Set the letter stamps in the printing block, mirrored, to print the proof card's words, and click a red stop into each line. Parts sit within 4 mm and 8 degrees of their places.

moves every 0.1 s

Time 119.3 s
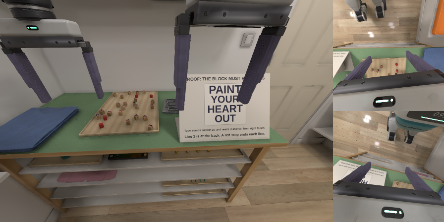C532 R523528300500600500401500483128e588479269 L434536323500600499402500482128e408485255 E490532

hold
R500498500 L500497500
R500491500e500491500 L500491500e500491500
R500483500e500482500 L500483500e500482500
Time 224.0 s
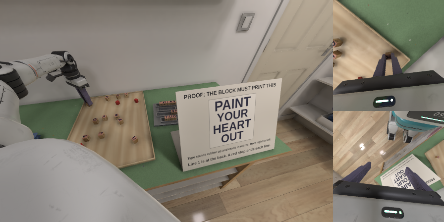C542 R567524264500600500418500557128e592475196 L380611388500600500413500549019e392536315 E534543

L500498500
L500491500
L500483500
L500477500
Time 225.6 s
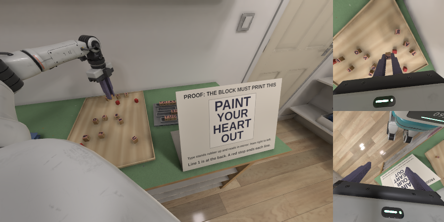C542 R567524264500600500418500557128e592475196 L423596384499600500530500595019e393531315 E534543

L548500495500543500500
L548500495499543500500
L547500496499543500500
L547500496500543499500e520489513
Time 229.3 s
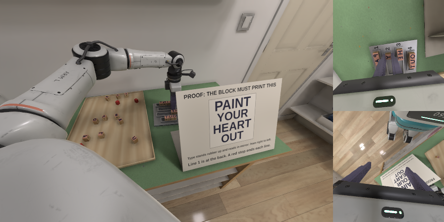C542 R567524264500600500418500557128e592475196 L509609376500600500512500401019e446529336 E534543

hold
L500500500500500500512
hold
hold
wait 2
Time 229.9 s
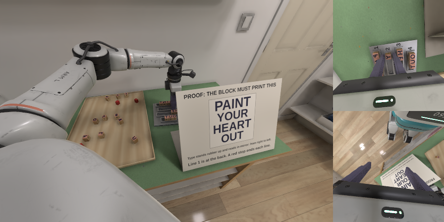C542 R567524264500600500418500557128e592475196 L509609376500600500512500401031e446529336 E534543

hold
L500499500
L500495500
L500490500
L500486500
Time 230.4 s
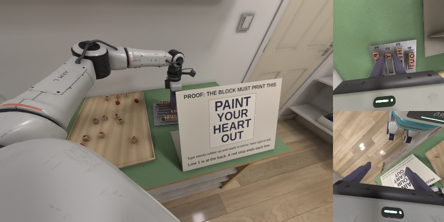C542 R567524264500600500418500557128e592475196 L509607376500600500512500401031e446528336 E534543

L498484499500499500500
L490485497500496500500
L479488495500491500500
L460492490500483500500
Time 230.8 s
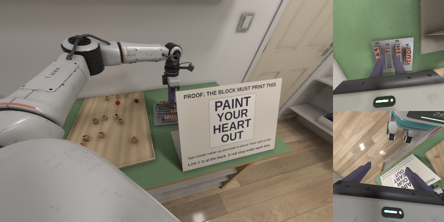C542 R567524264500600500418500557128e592475196 L505601374500600500519500402031e440525335 E534543

L445494486500476500500e444493489
L438497483499473500500e439497483
L436499483499472500500e441503479
L436501483499472500500
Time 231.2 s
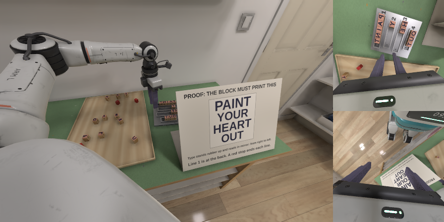C542 R567524264500600500418500557128e592475196 L479599368500600501554501416031e415524329 E534543

L437500483499473500500
L436500483499473500500
L436501484499472501500
L436501484499472501500
